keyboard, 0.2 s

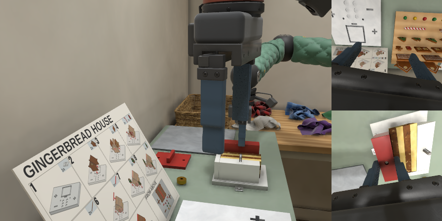R 238 348 936, 0 100 0, -25 0 -97, 34. L 71 106 340, 0 100 0, -43 0 -90, 110. Base. Camera 453, 0 25 97, 100 2 0

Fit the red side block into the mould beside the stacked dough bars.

R> f5 x10
